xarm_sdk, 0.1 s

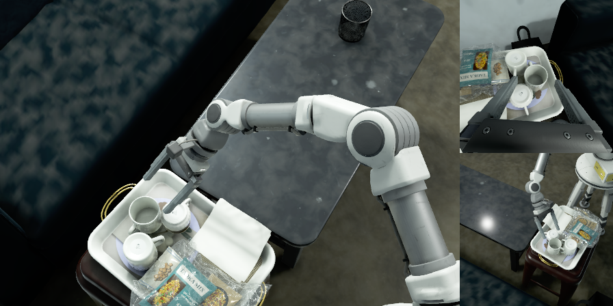R 500 406 177, -23 67 -70, 94 35 2, 80. Camera 19 337 1268, 44 -8 -89, -20 -98 -1
arm.set_servo_cartesian([500.2, 405.7, 176.8, 178.4, -45.3, 111.6])
arm.set_gripper_position(850)

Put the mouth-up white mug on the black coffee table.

arm.set_servo_cartesian([499.6, 406.1, 175.6, 179.8, -46.4, 110.0])
